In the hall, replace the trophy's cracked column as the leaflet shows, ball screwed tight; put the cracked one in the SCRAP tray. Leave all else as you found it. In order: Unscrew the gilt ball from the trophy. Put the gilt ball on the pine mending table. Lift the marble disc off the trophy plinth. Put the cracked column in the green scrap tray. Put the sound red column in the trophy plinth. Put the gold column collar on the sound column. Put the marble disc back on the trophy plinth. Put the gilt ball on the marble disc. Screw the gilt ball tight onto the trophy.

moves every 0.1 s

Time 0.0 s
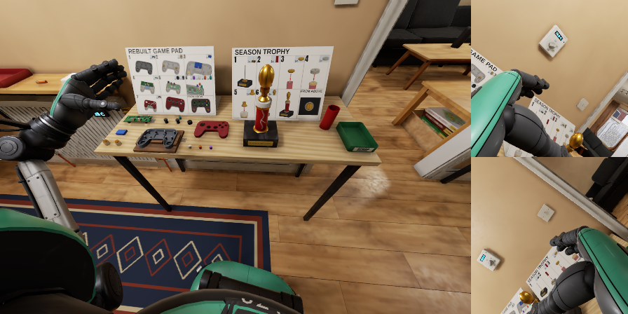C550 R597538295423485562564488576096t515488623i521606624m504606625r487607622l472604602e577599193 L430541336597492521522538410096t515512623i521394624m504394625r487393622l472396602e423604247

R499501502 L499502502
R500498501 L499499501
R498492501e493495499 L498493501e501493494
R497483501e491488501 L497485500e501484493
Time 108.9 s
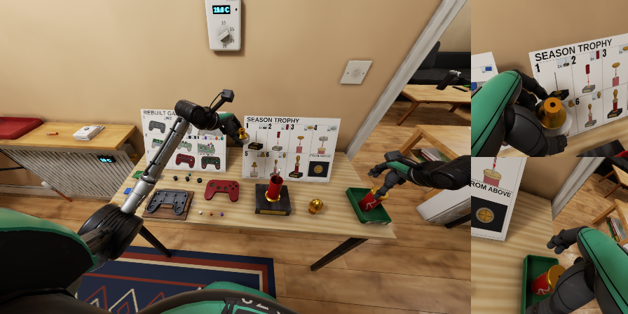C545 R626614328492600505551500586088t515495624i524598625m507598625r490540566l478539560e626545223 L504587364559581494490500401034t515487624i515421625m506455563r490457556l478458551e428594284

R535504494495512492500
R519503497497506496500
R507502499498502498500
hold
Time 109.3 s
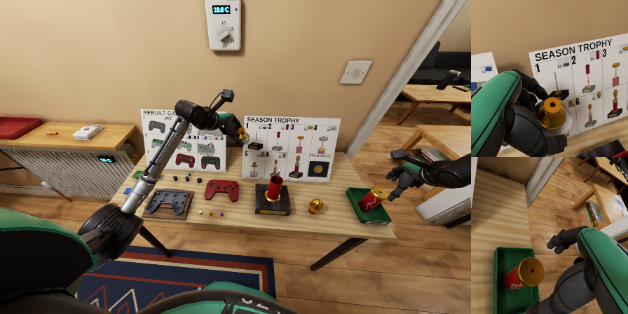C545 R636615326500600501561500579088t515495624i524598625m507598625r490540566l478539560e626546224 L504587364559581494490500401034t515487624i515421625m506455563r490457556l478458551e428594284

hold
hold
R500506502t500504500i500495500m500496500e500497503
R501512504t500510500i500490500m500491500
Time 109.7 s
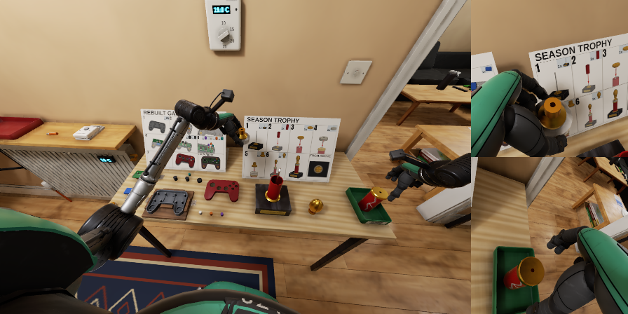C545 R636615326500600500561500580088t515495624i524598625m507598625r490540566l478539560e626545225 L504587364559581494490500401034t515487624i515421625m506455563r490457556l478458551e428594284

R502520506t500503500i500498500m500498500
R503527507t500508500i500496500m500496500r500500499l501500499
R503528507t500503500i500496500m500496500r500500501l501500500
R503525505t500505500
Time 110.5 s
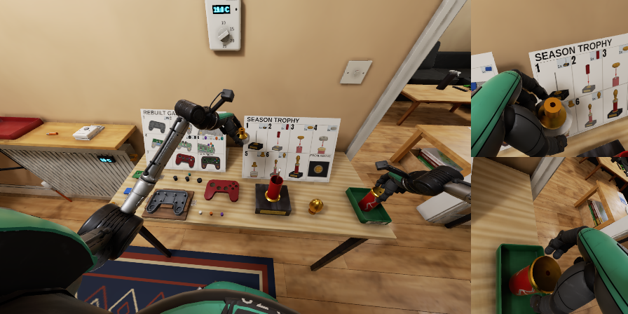C545 R638629330500600501561500579062t515509624i524586625m506587625r490540566l479539559e624550232 L504587364559581494490500401034t515487624i515421625m506455563r490457556l478458551e428594284

Rt500498500i500501500m500499500l500500501
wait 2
Rt500506500i500493500m500494500
Rt500512500i500487500m500489500
Ri500488500m500488500
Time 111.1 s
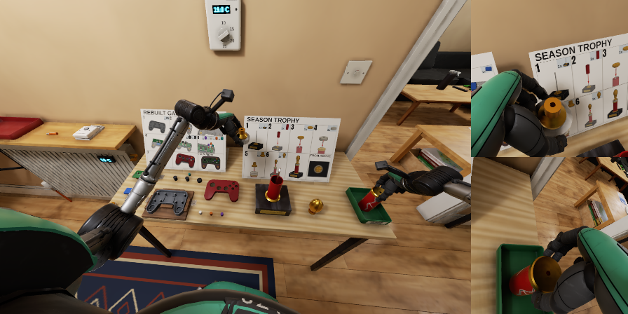C545 R638629330500600501561499579049t515514625i524578625m506579625r490540566l479539560e624550232 L504587364559581494490500401034t515487624i515421625m506455563r490457556l478458551e428594284

Rt500510500i500488500m500488500
Rt500502500i499499500m500500499l500500499
Rt501510499i499498500m500500499r500500498l500500498
Rt501516497i499497499m500498498r500500497l501500497
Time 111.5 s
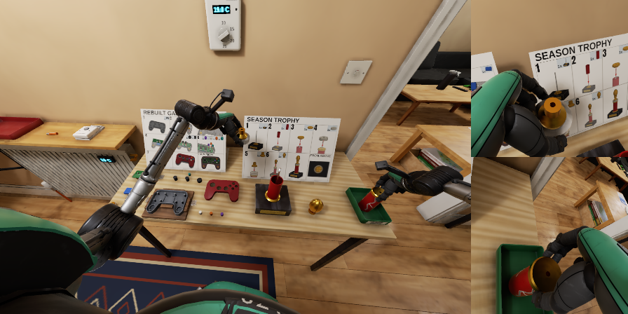C545 R638629330500600501561499579049t515514625i524577626m506578625r490540565l478539559e624550232 L504587364559581494490500401034t515487624i515421625m506455563r490457556l478458551e429594284

Ri499494499m500495499r500500497
R500499500t501515497i499490498m500491498r500500497l501501497
R500496500t501514498r500500497
R500491500r500500497l500500498
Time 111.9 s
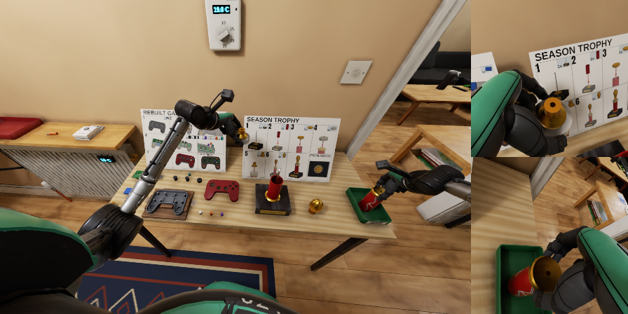C545 R638628330500600501561499579047t515516624i524577625m506577625r490540561l479540555e624550232 L504587364559581494490500401034t515487624i515421625m506455563r490457556l478458551e428594284

R499486500t501515498r500500497l500500498
R495480500500498500500
R488474500500496500500m500493499r500501497l500501498
R478469501500493500500
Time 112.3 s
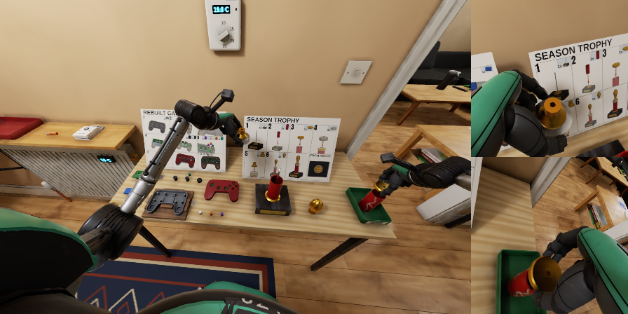C545 R635619330500600501558499581047t515515624i524577625m506577625r490541558l478540553e625548229 L504587364559581494490500401034t515487624i515421625m506455563r490457556l478458551e428594284

R468466502499491500500
R461467502499489500500r500501499l500501499
R456472502500488500500
R453479502500489500500e500493504
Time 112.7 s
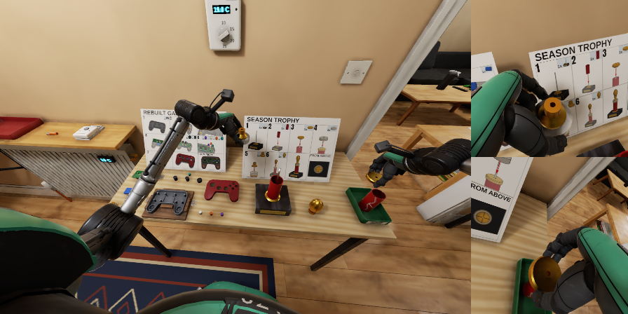C545 R619607332500600501545499589047t515515624i524577625m506577625r490542556l478542552e625545228 L504587364559581494490500401034t515487624i515421625m506455563r490457556l478458551e429594284

R450485503500489500500r499501499l500500499
R447488504500489500500
R446490503500488500500
R446489503500488501500
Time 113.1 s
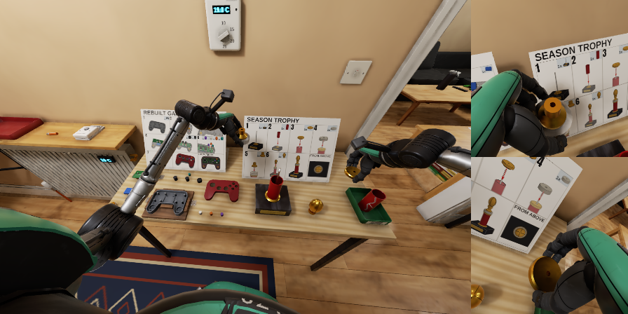C545 R598601334501600501531499595047t515515624i524577625m506577625r490542556l478541551e625544232 L504587364559581494490500401034t515487624i515421625m506455563r490457556l478458551e428594284

R446490503499488501500
R447490503499489500500e494498523
R447490503500489500500
R447489504500489500500
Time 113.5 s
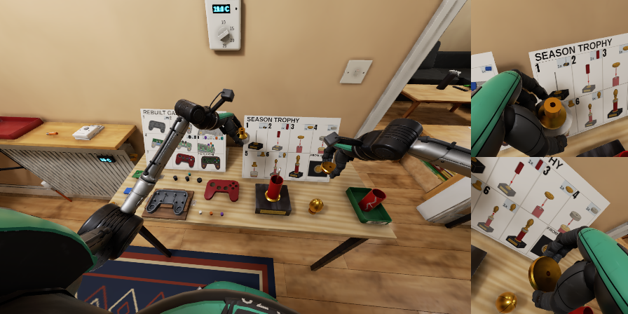C545 R576597335500600500516500599047t515515624i524577625m506577625r490542556l478541551e622544241 L504587363559581494490500401034t515487624i515421625m506455563r490457556l478458551e428594284

R446489504500488501500
R446490503500488500500
R447490502500489500500
R449491503500489500500e483498529
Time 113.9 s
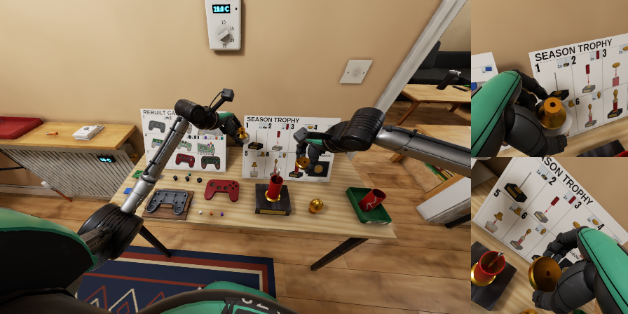C545 R554592337500600500500500600047t515515624i524577625m506577625r490542556l478541551e617545253 L504587364559581494490500401034t515487624i515421625m506455563r490457556l478458551e428594284

R453494503500490501500e483496527
R463501503501492501500
R476511501501495501500
R489515500
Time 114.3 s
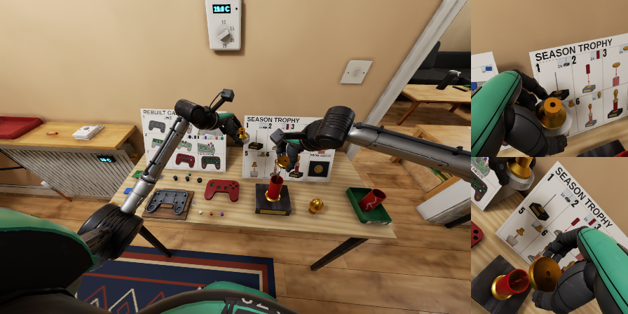C545 R541594339499600501490499599047t515515624i524577625m506577625r490542556l478541551e611545261 L504587363559581494490500401034t515487624i515421625m506455563r490457556l478458551e429594284

R496514499500499500500
R500509500
R500505500
hold
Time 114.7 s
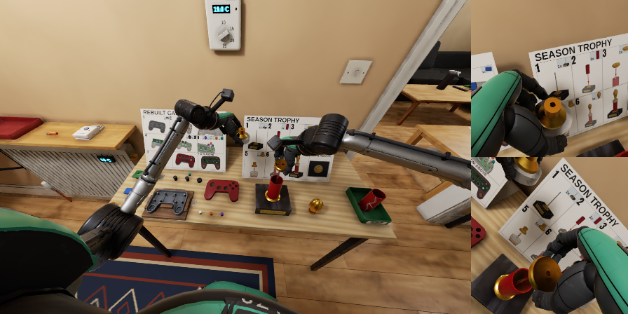C545 R540597339500600501489499599047t515515624i524577625m506577625r490542556l478541551e610547262 L504587364559581494490500401034t515487624i515421625m506455563r490457556l478458551e429594284

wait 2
R500501500
R499501501
R497502502
R497502502
R497503501
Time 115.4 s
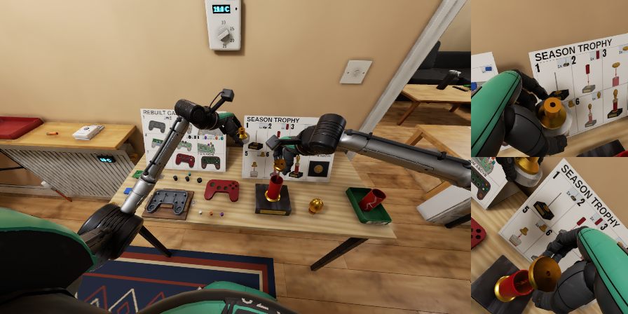C545 R540597339500600501489499599047t515515624i524577625m506577625r490542556l478541551e609547262 L504587364559581494490500401034t515487624i515421625m506455563r490457556l478458551e429594284

R499505500
R500507499
R500507500t502516498m499492498r500501500
R500507500
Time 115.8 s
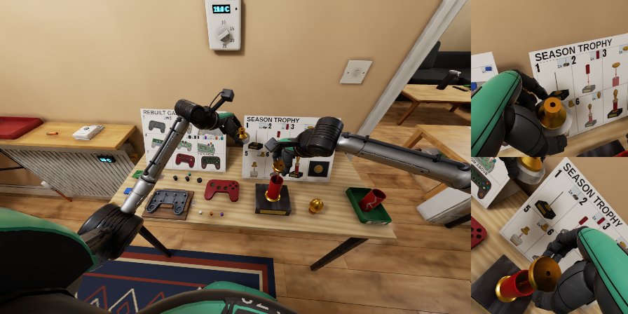C545 R539599339500600501489499599047t515515624i524577625m506577625r490543556l478541551e609548263 L504587364559581494490500401034t515487624i515421625m506455563r490457556l478458551e428594284

R500507500
R500507500
R500507500
R500507500
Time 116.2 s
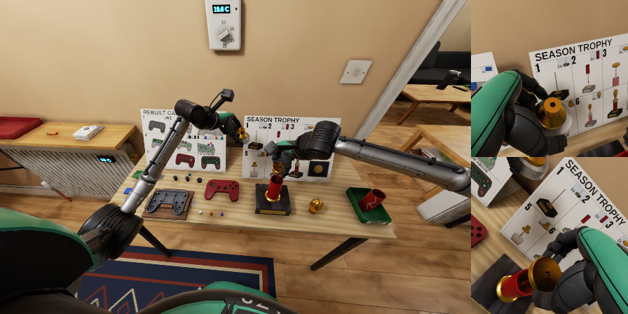C545 R539602340500600501489499599047t516515624i524577625m506576625r490543556l478541551e609549262 L504587364559581494490500401034t515487624i515421625m506455563r490457556l478458551e429594284

R500507500
R499506500
R499506499
R500507500
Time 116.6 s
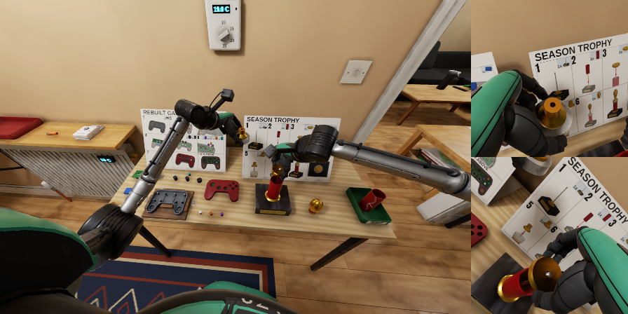C545 R539604340500600501489499599047t516515624i524577625m505576625r490543556l478541551e609551262 L504587364559581494490500401034t515487624i515421625m506455563r490457556l478458551e428594284

R500507500
R500507500
R499507499
R499508500t500516498m501494498
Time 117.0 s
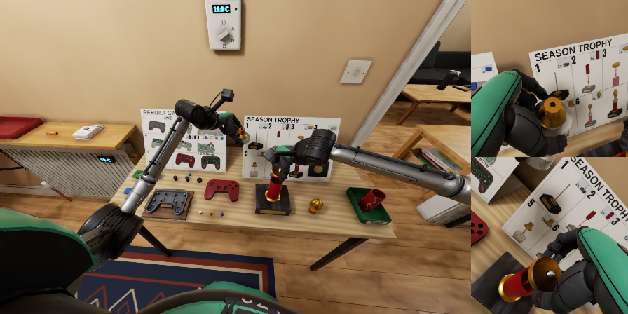C545 R539606340500600501489499599047t516515624i524577625m505576625r490543556l478541551e609552262 L504587364559581494490500401034t515487624i515421625m506455563r490457556l478458551e429594284

R500507500
R500507500
R500507500
R499507500500501500500
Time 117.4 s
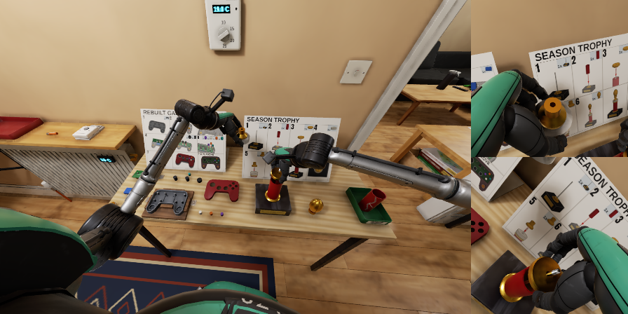C545 R539609340500600501489499599047t515515624i524576625m506577625r490543556l478541551e608553262 L504587364559581494490500401034t515487624i515421625m506455563r490457556l478458551e429594284

R499507500
R500507500e499499501
R500507500e500498500
R500506500
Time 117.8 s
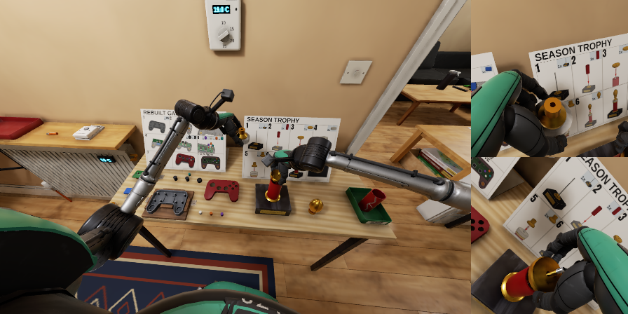C545 R539612340500600500490500599047t514515624i524576625m506577625r490543556l478541551e608553262 L504587364559581494490500401034t515487624i515421625m506455563r490457556l478458551e428594284

R499507499
R499508500
R500507500
R500506500
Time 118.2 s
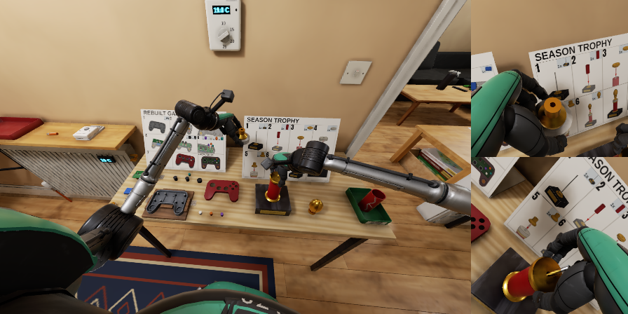C545 R539615340500600500490500599047t514515624i524576625m506577625r490543556l478541551e607555262 L504587364559581494490500401034t515487624i515421625m506455563r490457556l478458551e428594284

R500505500t503516498i499493499
R499505500
R500504500
R499504500
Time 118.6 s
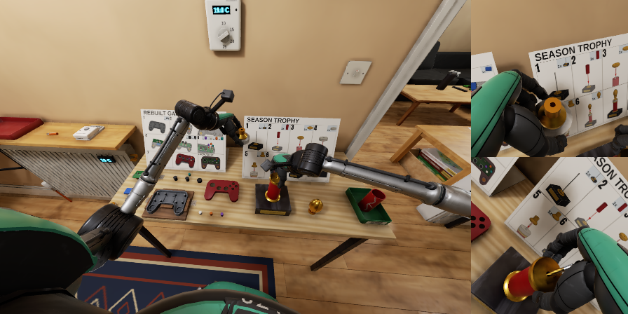C545 R539616340500600501490499599047t515514625i524576625m506576625r490543556l478541551e607555262 L504587364559581494490500401034t515487624i515421625m506455563r490457556l478458551e428594284

R500504500
R499504500
R499504500
R499505500
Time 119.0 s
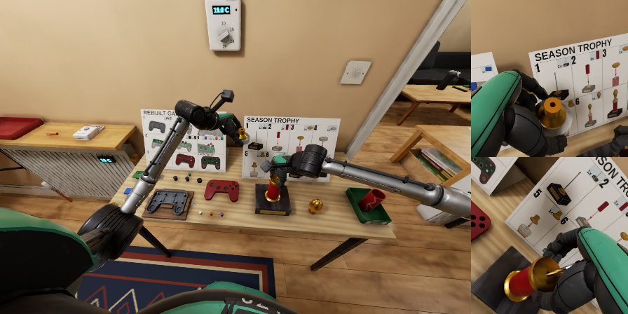C545 R539617340500600501490499599047t515514625i523576625m506576625r490543556l478541551e607556263 L504587364559581494490500401034t515487624i515421625m506455563r490457556l478458551e428594284

R500501500
hold
hold
hold
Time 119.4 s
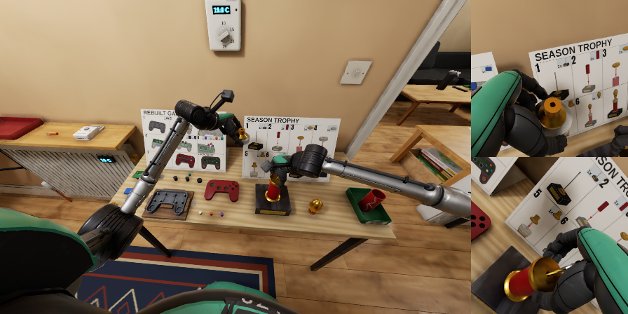C545 R539617340500600500490500599047t515514625i523576625m506576625r490543556l478541551e607556262 L504587364559581494490500401034t515487624i515421625m506455563r490457556l478458551e428594284

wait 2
R499501500t501510499i500495500m500496500
Rt500502500i500499500m500499500
Rt500499500i500501500m500501500
Rt500499500i500502500m500501500
Rt500498500i500502500m500502500
Rt501498500i500503500m500503500
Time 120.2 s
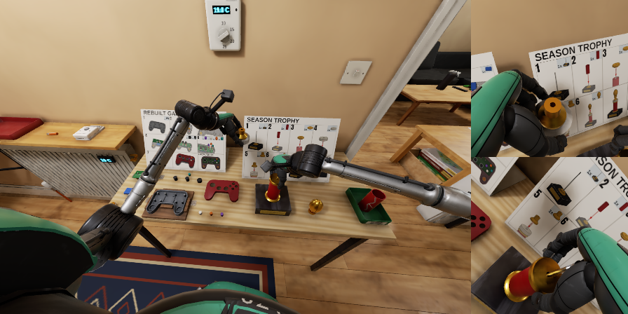C545 R539617340500600500490500599051t515512625i524578625m506578625r490543556l478541551e607556262 L504587364559581494490500401034t515487624i515421625m506455563r490457556l478458551e428594284

Rt501493500i500508500m500508500r500498502l501499502
Rt500489500i500513500m500512500r500499504l500499503
Rt500488500i500514500m500514500r500497504l501497504
Rr500499506l501499505
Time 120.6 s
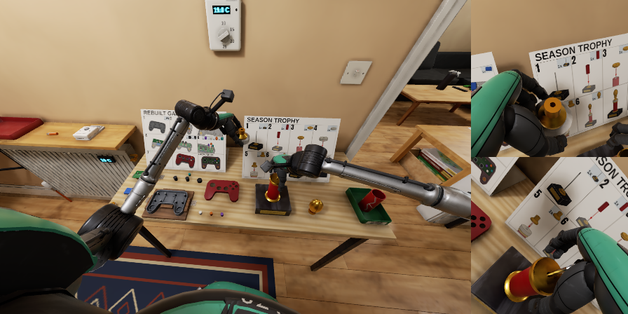C545 R539617340500600500490500599075t515501625i524591626m506591625r490541559l478540554e607556262 L504587364559581494490500401034t515487624i515421625m506455563r490457556l478458551e429594284

Rt500497500r500500504
Rr500500504l500501503
Rr500500502l500500502
Rr500500502
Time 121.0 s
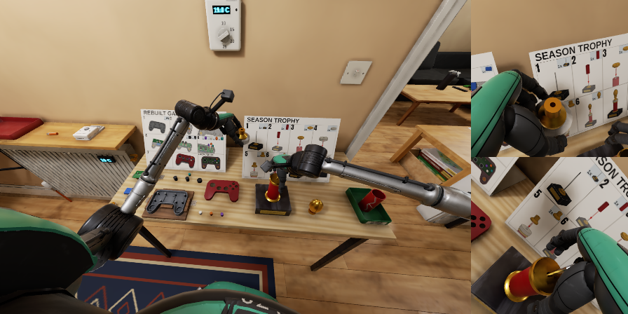C545 R539617340500600500490500599082t515498625i524595625m506595625r490540564l478539558e607556262 L504587364559581494490500401034t515487624i515421625m506455563r490457556l478458551e429594284

R500498500r500500502
R500494500l501500501
R500486499
R500475499
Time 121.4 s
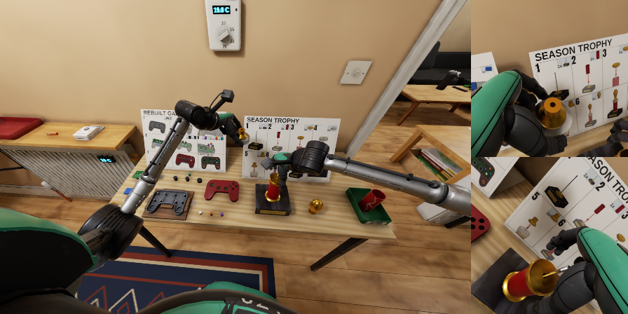C545 R539614340500600500490500600082t515498625i524595625m506595625r490540566l479539559e608555262 L504587364559581494490500401034t515487624i515421625m506455563r490457556l478458551e428594284

R501467499
R504467499499501500500
R511477497497504500500 L502501498
R524494495493508499500e507490494 L507501494500501500500
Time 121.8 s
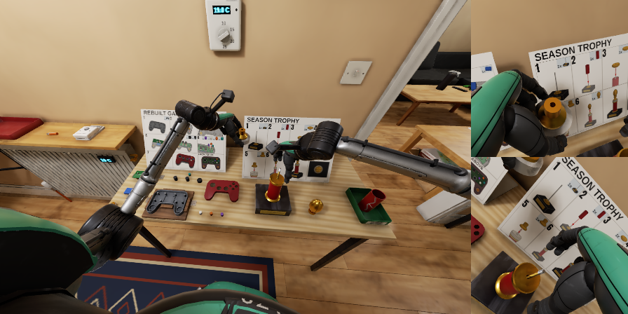C545 R542601339500600498494502600082t515498625i524595625m506595625r490540566l479539560e610550262 L505587363559580494490500401034t515487624i515421625m506455563r490457556l478458551e429594284

R536511492490513499500e510494489 L515501488500503500500
R545525491488517500500e511499486 L526501480500505500500
R549533489487518501500e511504483 L534502474500506500500
R552536489486519502500e510505483 L539502470500507500500
